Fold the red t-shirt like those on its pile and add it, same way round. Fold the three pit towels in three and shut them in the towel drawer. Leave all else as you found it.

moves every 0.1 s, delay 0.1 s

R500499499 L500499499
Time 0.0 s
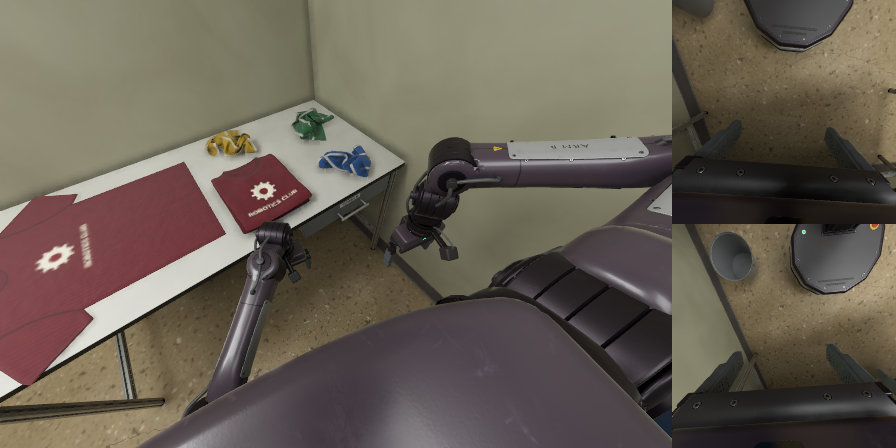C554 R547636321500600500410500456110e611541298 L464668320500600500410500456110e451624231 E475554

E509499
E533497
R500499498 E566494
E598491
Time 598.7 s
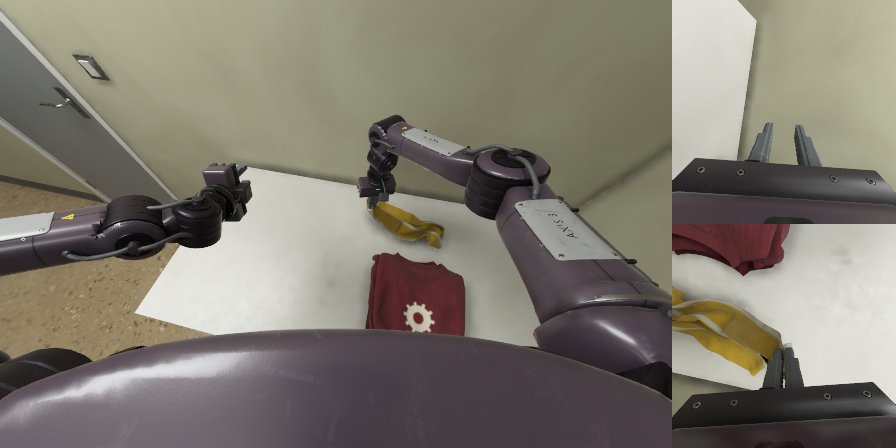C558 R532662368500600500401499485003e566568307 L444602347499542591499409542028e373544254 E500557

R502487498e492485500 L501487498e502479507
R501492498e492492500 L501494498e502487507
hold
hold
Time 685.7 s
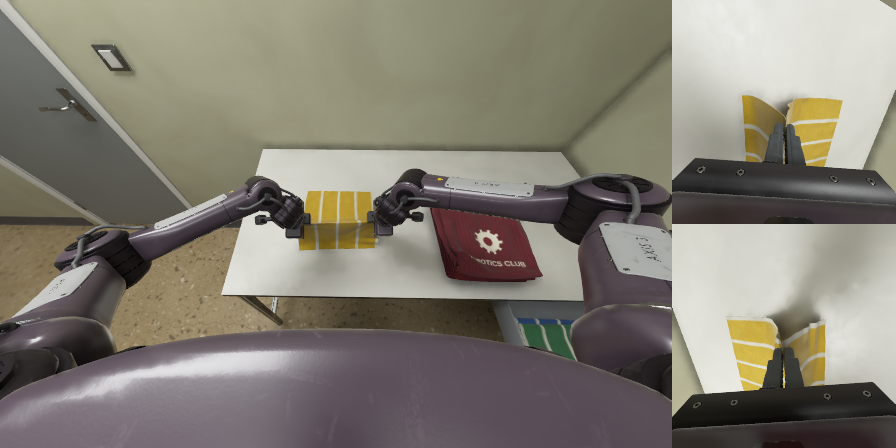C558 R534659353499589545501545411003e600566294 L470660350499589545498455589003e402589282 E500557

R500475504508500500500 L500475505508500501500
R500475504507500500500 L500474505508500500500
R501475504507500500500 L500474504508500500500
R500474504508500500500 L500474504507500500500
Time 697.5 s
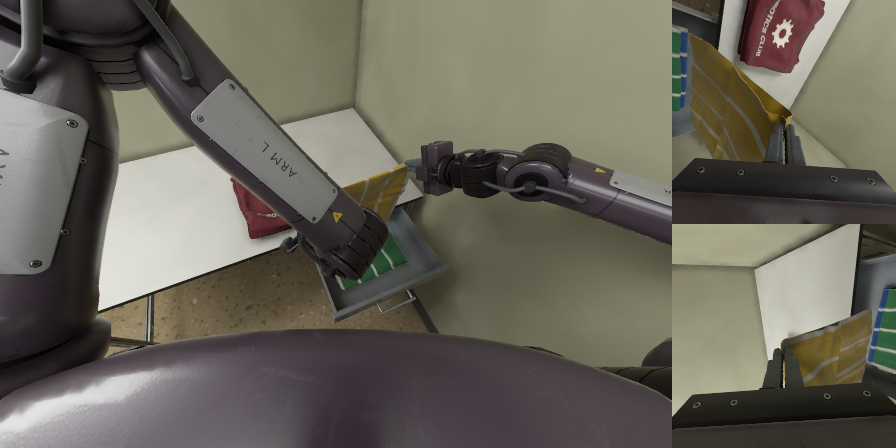C558 R549609361467559574523581446003e627552259 L491608335489554583446426541003e462510294 E500557

R509511486497500498500 L509511486496502498500e499512508
R509511486497500499500 L509512486496502498500e497517511
R509512487497500499500 L509512487496502498500e500516509
R510511486497500498500 L510511486496502498500e502513506
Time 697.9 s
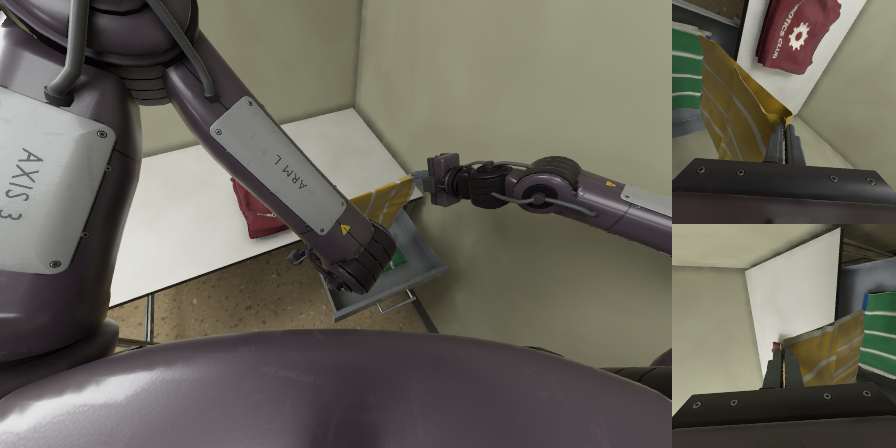C558 R553613357468562572525579443003e629552255 L495613331492559581446430546003e462515297 E500557

R511511485497500498500 L511511486496502498500e504512504
R511512485497500499500 L510512486496502498500e503511504
R510511486497500499500 L510512486496502498500e504511504
R509511486497500498500 L510511486496502499500e504512504
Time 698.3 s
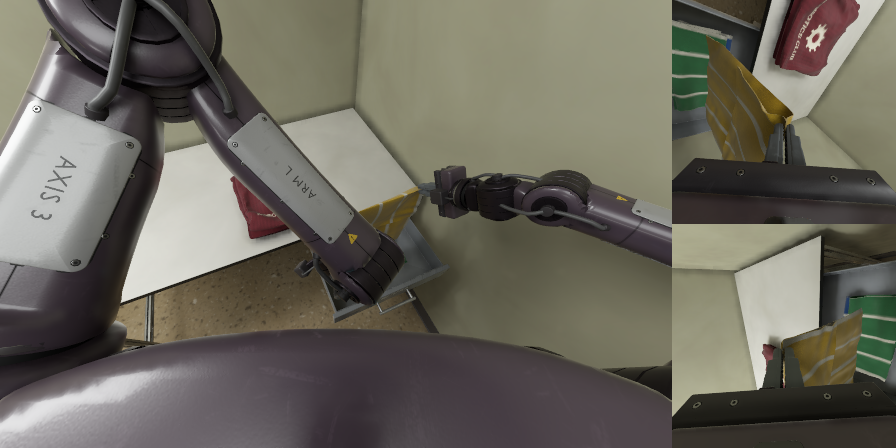C558 R559620350469566568527575439003e630553249 L501619325497564577445435552003e464521300 E500557

R509511486497500498500 L510511486496502499500e503512504
R510511486497500499500 L509512486496502498500e504513503
R510511486497500499500 L510512486497502498500e504512504
R510511486498500499500 L510511485497502498500e505513503
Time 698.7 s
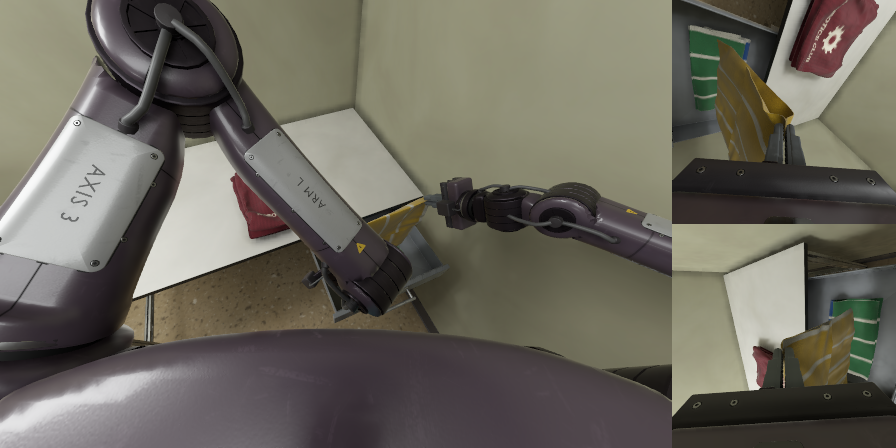C558 R564625344471570565528571436003e631553244 L506625319500568573445439557003e467526301 E500557

R510511486498500499500 L510511485496502498500e503512503
R510511486497500498500 L510512485496502498500e503512503
R509512487497500498500 L509512486497502498500e505514502
R507513488497500499500 L508513487497501498500e505515502
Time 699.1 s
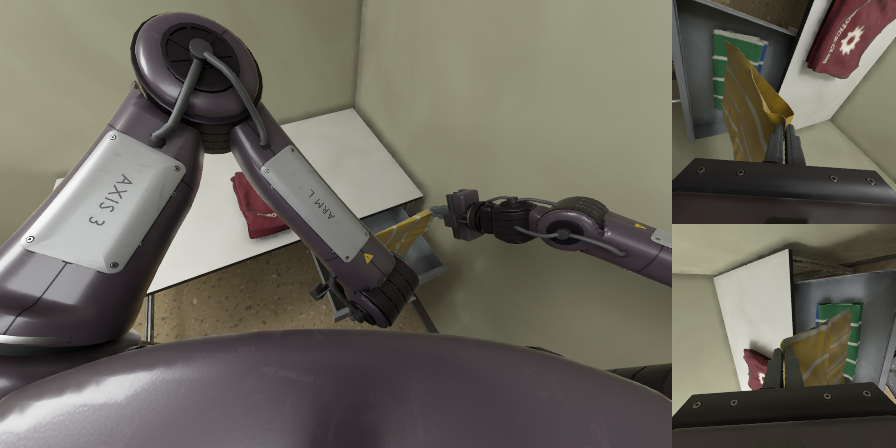C558 R569630339472573562530568433003e631553239 L511630313504572569445444562003e469532302 E500557

R506515490497500499500 L505515489e504516503
R503517493 L502517492499501499500e503518503
R500513496499500499500 L500512495499501499500
hold
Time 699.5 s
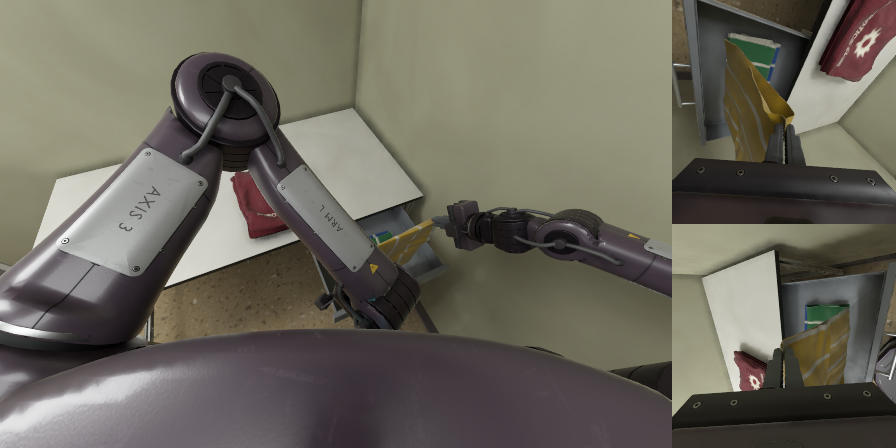C558 R570637336473575560531566431003e631553239 L512637310506574567445446564003e470538303 E500557

L498500498
hold
hold
hold
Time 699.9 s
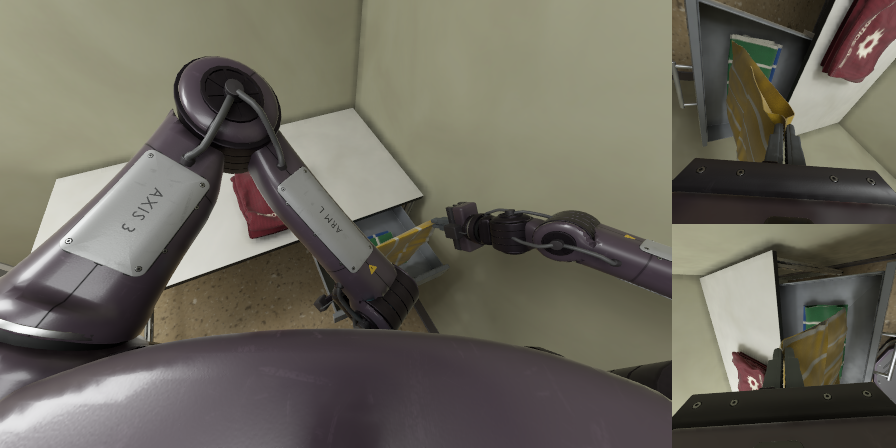C558 R570637336473576560531566431003e631553239 L512637310506574567445446564003e471538303 E500557

L499500500
R499499500 L498500501
hold
hold
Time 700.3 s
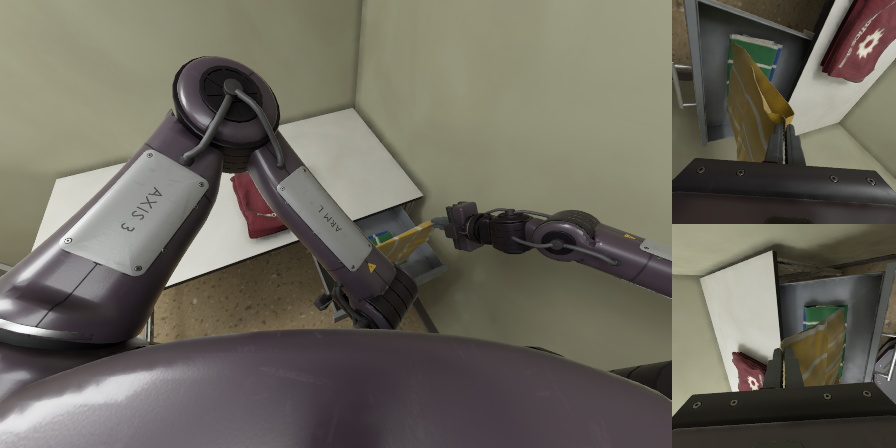C558 R570637336473576560531566431003e631553239 L512637310506574567445446564003e470538303 E500557

hold
hold
R499499499
hold
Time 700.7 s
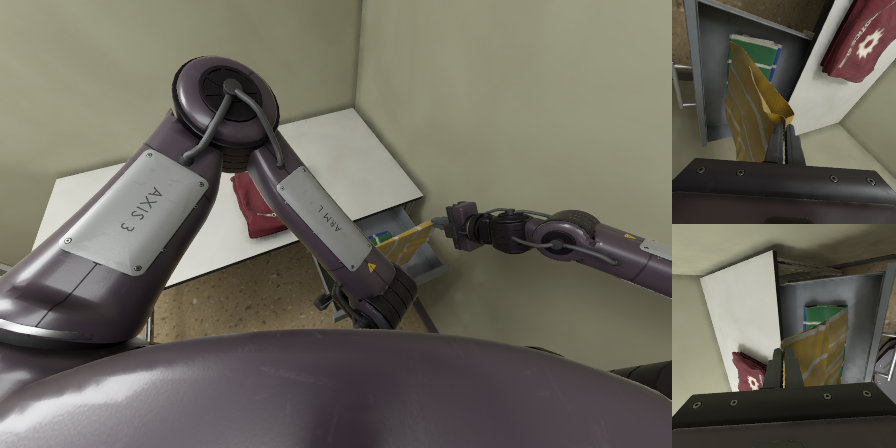C558 R570637336473575560531566431003e631553239 L512637310506574567445446564003e470538303 E500557

hold
hold
hold
hold
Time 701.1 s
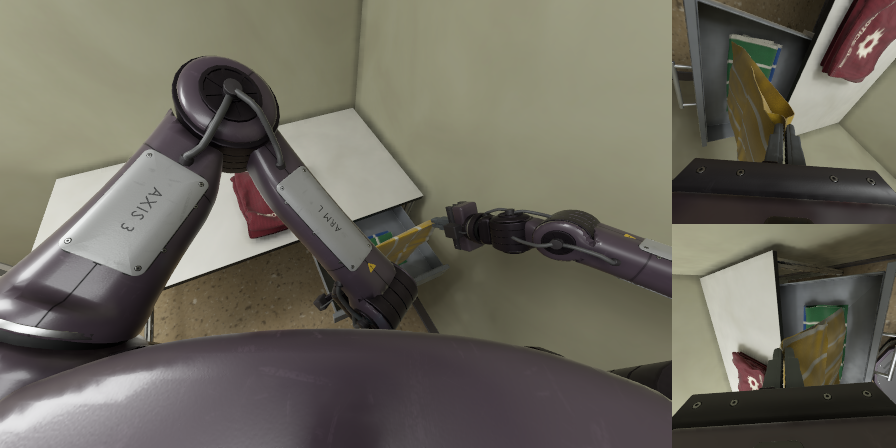C558 R570637336473576560531566431003e631553239 L512637310506574567445446564003e470538303 E500557

hold
hold
hold
hold
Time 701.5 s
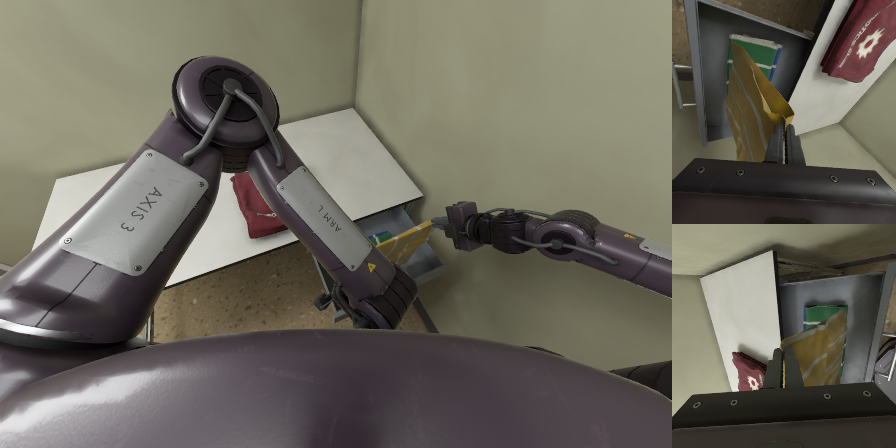C558 R570637336473576560531566431003e631553239 L512637310506574567445446564003e470538303 E500557

hold
R497504501 L497505500499500501500
R496509503 L496510502498500502500
R496511504499500499500 L495511504498500502500
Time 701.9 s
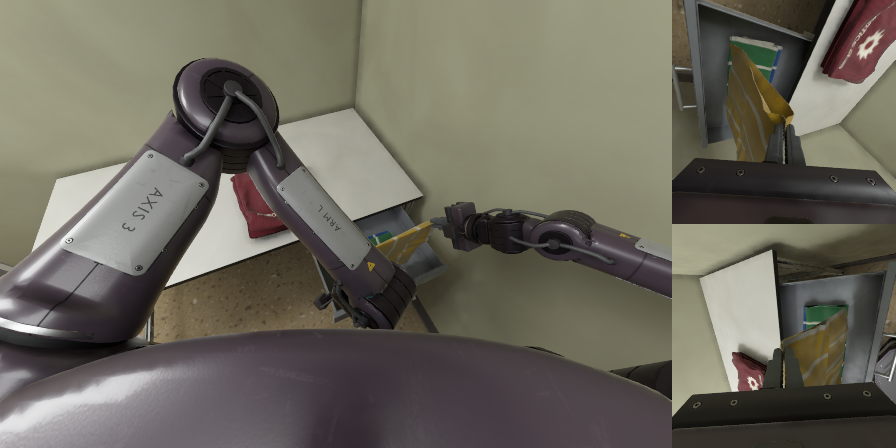C558 R570639337473575560531566431003e631554242 L512639311505575566446446565003e469539304 E500557

R496510505 L494510505
R495508507 L495508506499501501500
R494505509499501499500 L494506508499501501500
R494504509 L494505509499500501500
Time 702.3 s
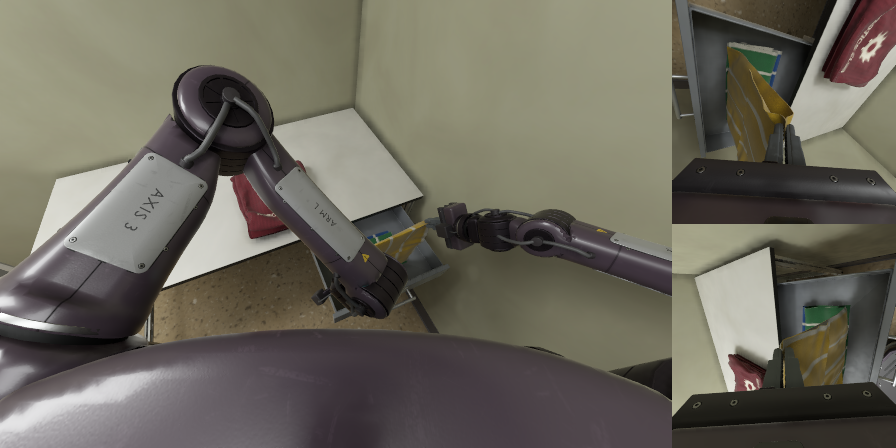C558 R568643340474577559531564430003e630555246 L510643314504576565448446566003e467541304 E500557

R494504510 L494505510499500501500
R495505509499500500500 L494505509499500501500
R495505510 L494505509499500501500
R495505510499500499500 L495505510499500501500
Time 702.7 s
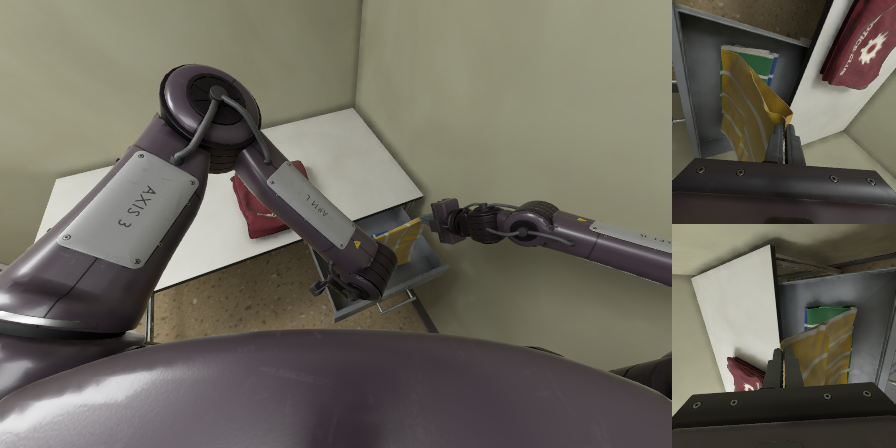C558 R566646345474578558531563429003e628556255 L508646319502577563449447567003e463541306 E500557

R495505509 L494505510499500501500e486505504
R494505509 L494506509499501501500e484509505
R494506509499500499500 L494507508499501501500e487509504
R495507509 L494507508499500502500e491507502
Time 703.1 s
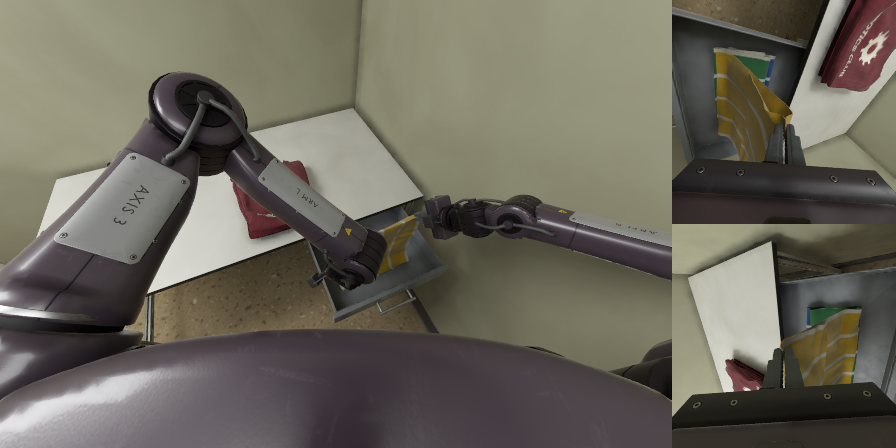C558 R564649350475579556532562428003e626558261 L506649324502578562450447568003e457544307 E500557

R495507508 L495507508499500502500e494504501
R495507508500500500500 L496507508499500501500e494505502
R496507508499500500500 L495507508499500501500e490509503
R495507508 L495507508499500501500e490510503
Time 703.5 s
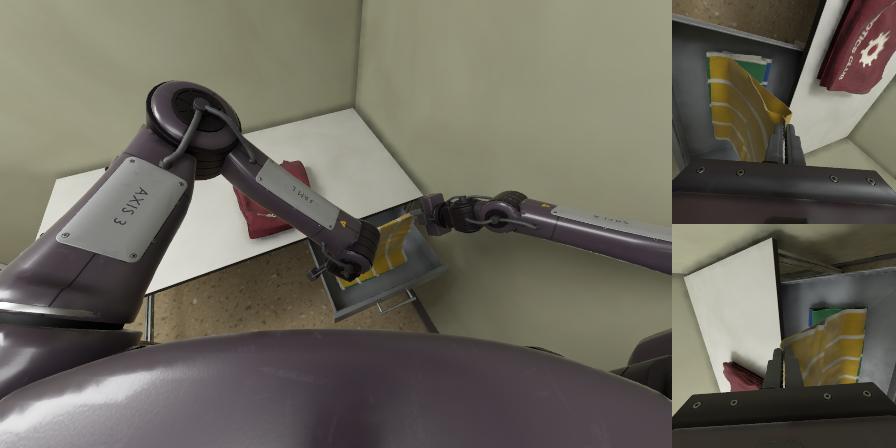C558 R562653354475579556532561427003e624560266 L504653328499579561452447569003e454547308 E500557

R494507508 L495508508499500501500e492509502
R495507508500500499500 L494507508499500502500e494507501
R495507508499500499500e491502516 L495507508499500502500e496505501
R495506509 L496507508499500501500e498502500
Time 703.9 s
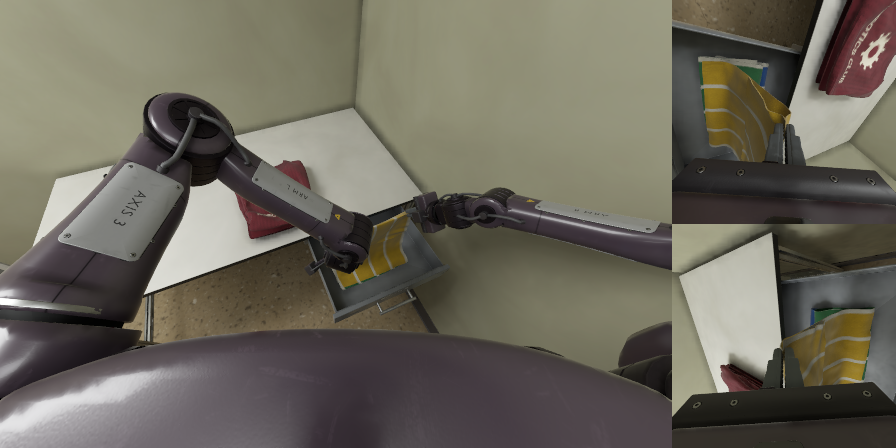C558 R560656358476580555532560427003e622561270 L502656331497580560453446570003e452549308 E500557

R496507509 L495507509499500501500
R495508508 L494508508499500501500
R494507508 L494508508499500501500
R495507508499500499500 L495508508499500501500
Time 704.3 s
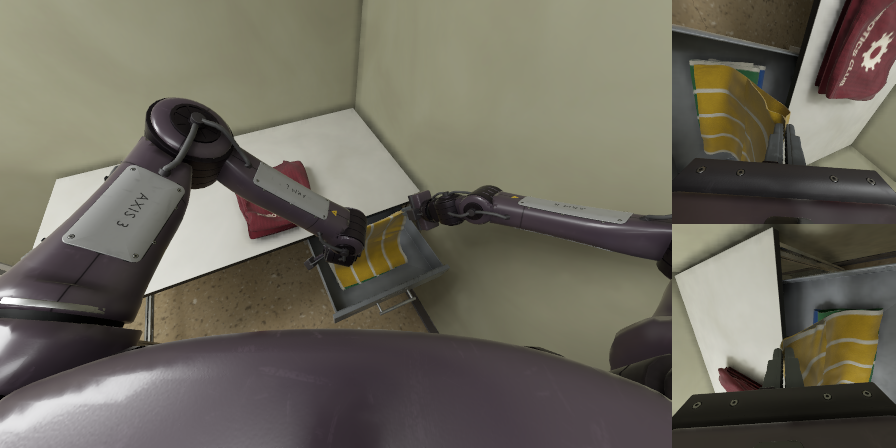C558 R558660362476580555532560427003e618563275 L500660335496581558454447571003e450551308 E500557

R496507507 L495508508499501501500e493509500
R495507508 L495508507499501501500e492511499
R495508508 L495507508499500501500e493510500
R495508508 L495507508499500501500e494511499
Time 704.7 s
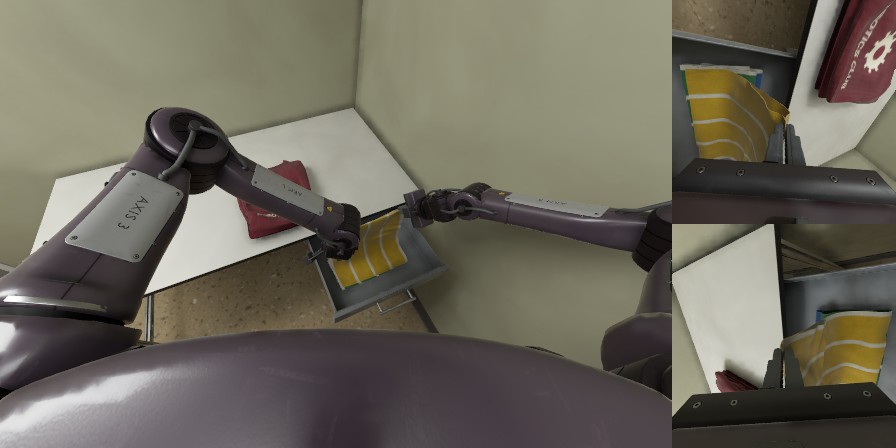C558 R556664367476581554533559426003e614565281 L498664340494582557455447572003e447555308 E500557

R496509507 L495508507499500502500e495513499
R496506508 L496508508e498510499
R495507507499500500500 L495508508499500501500e497509499
R495508507 L495508507e495510499
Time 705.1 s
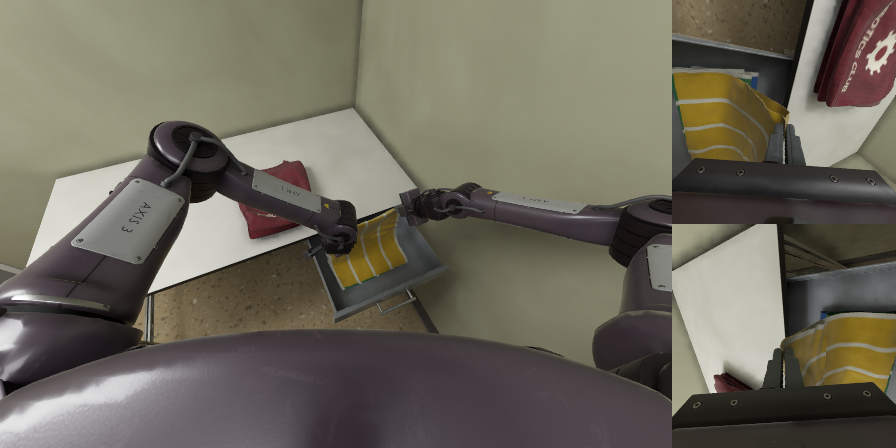C558 R555668370476581553533558425003e610568284 L496668344492583555456447573003e445559308 E500557

R495507508 L495508508499500501500e496510499
R495508508 L495508508e498511498
R496508508 L496508507500500501500e497512498
R496508507 L496508507500500501500e501510498
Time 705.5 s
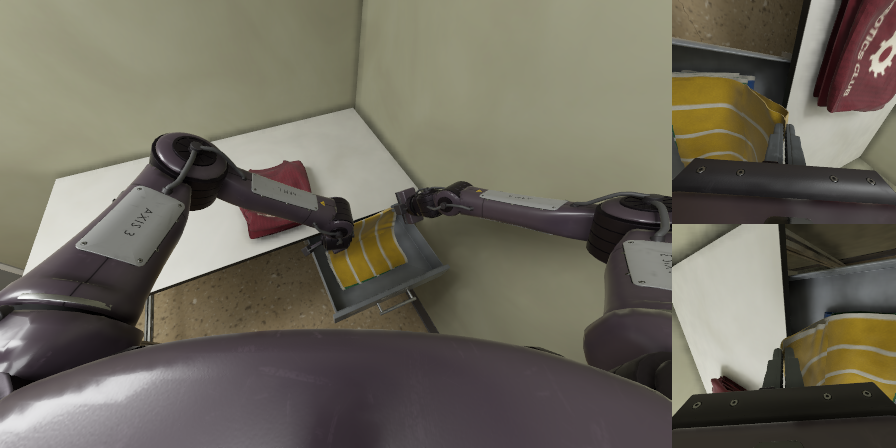C558 R553672374476582553533558425003e606570287 L495672348491584554457448574003e444564307 E500557

R495508507 L495509507
R495508507 L495509507500501501500
R495508507 L495509507e500510498
R496508507 L495508508499500501500e498513497
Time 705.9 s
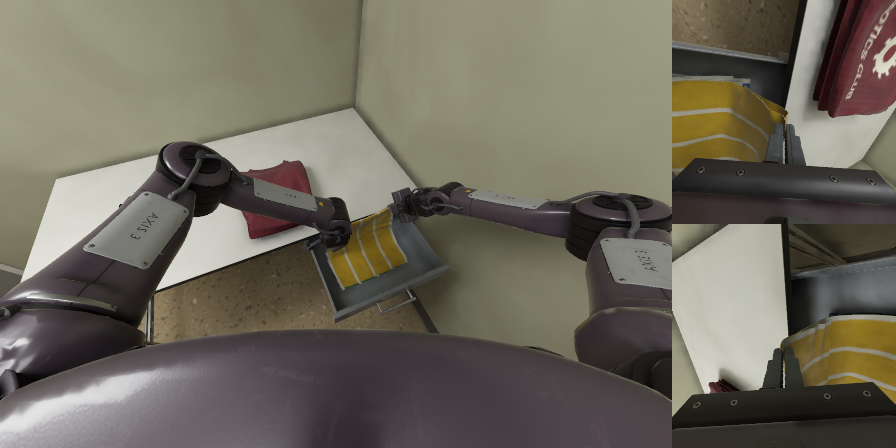C558 R551676378476582553533558425003e601573290 L493677351490584554459447574003e444567307 E500557

R496508507 L495507507e499512497
R497504504 L497504503
L499501500
hold
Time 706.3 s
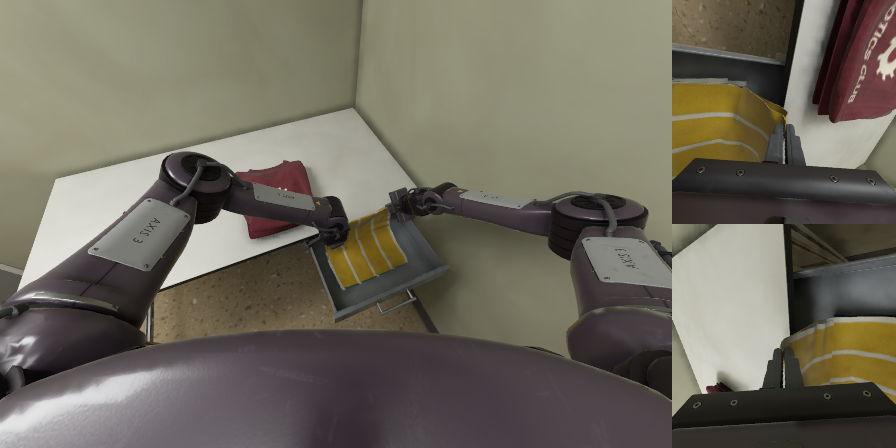C558 R550679380476582553533558425003e598575291 L492679354489584553459448574003e443570306 E500557

hold
hold
hold
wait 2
R502505493499499499500 L502505494499500500500
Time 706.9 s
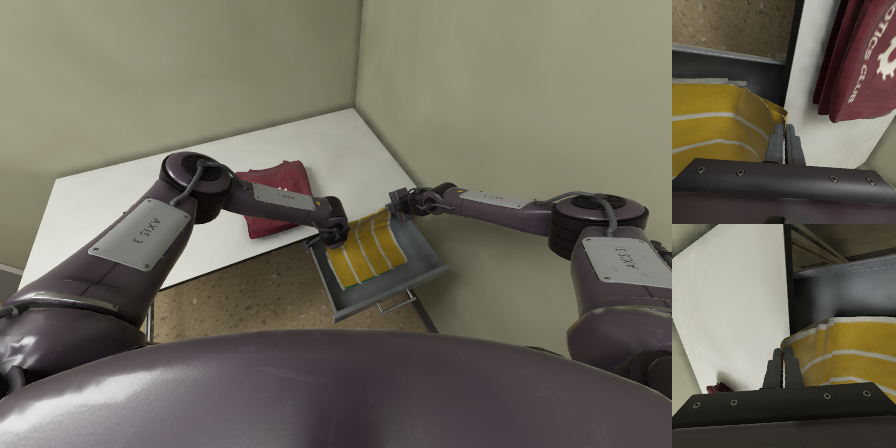C558 R550679380476582553533558425003e598575292 L492679354489584553459448574003e443570306 E500557

R504510487498499498500 L504510488498500499500
R506510484498500498500 L506510484498500499500
R506507483498500499500 L506507483498500499500
R507506482498500499500 L507506482
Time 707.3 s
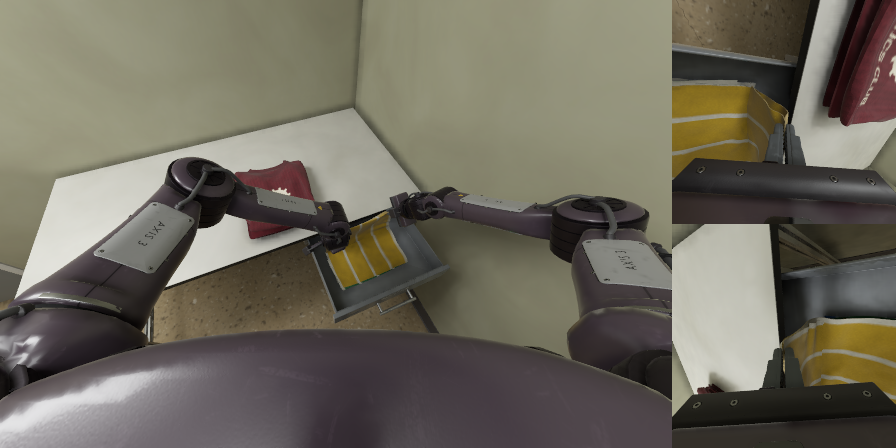C558 R553683375478583550535555424003e600576290 L494683349490585551458450576003e444573305 E500557

R507506482498500499500 L506506482498500499500
R506508483497500499500 L506508482497501499500
R506510483496500498500 L506510483497501498500
R505510483496500498500e499500501 L506510484496501498500e506505498
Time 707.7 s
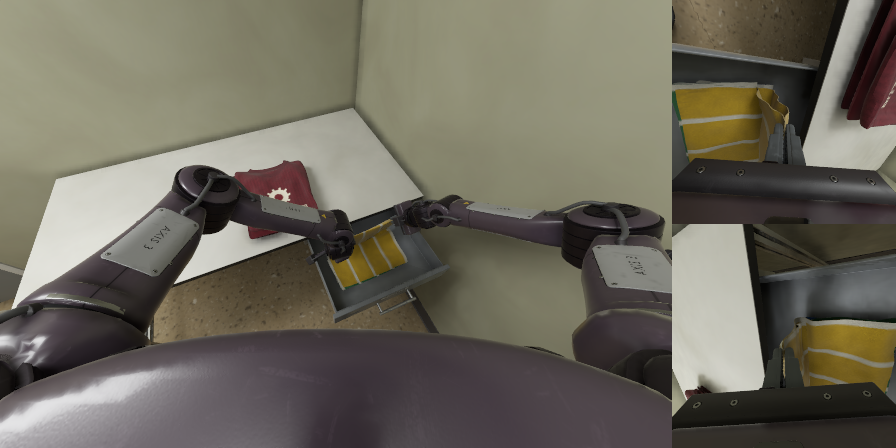C558 R556687368479586547535551422003e603576288 L498687342492587548458453578003e445576304 E500557

R506510483496500498500 L505510484496501498500
R507509484496500498500 L506510484496500498500
R507510483496500498500 L506511483496500498500
R506510484496500498500 L506510484496501498500
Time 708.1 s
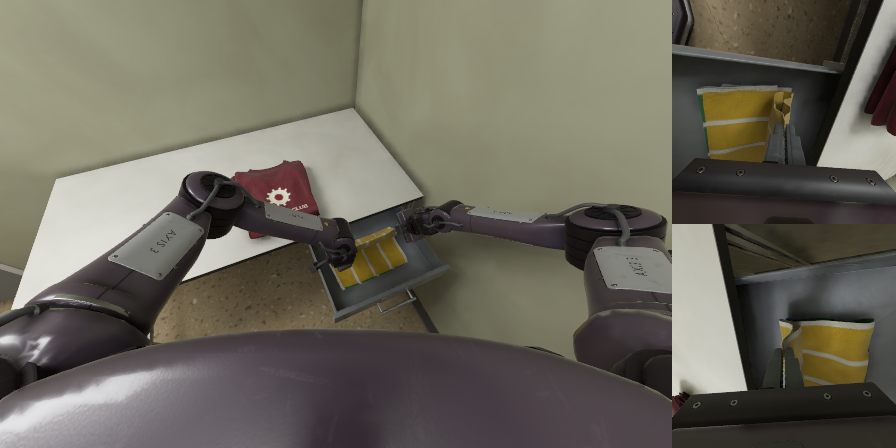C558 R559691361482589542537545419003e604576287 L501692335495590542457460581003e447579303 E500557

R506511484496500498500 L505511484496501498500
R505512485496500498500 L505512485496501498500
R505514486495500498500 L505514486496501498500
R505514487495500498500 L505514486496500498500
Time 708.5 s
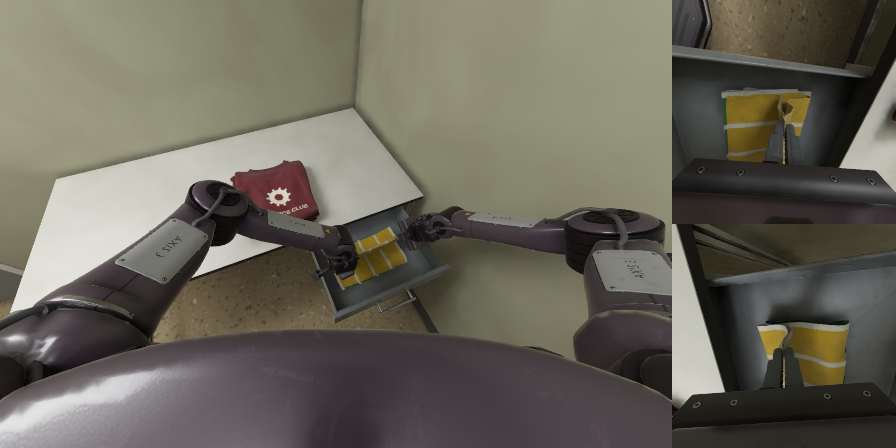C558 R562697355484592536538539416003e603578287 L504697328498593537457466584003e447583302 E500557

R505513487496500498500 L505514487496500498500e507507496
R505513487496500498500 L505514486496501498500
R504514486495500498500 L504514487496501498500
R505514486495500497500 L505514486495501498500e501513493
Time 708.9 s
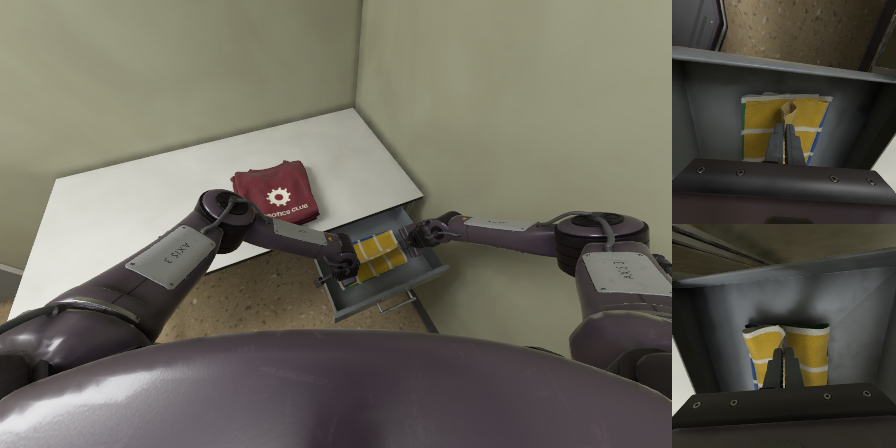C558 R564704349487595529539532414003e601581287 L506704323500595531457472586003e450586300 E500557

R505513486495500497500 L504513487496501498500e499516491
R505513486495500498500 L504514486496501498500e500514491
R504513487496500498500 L504513487496500498500
R503508492 L503508492
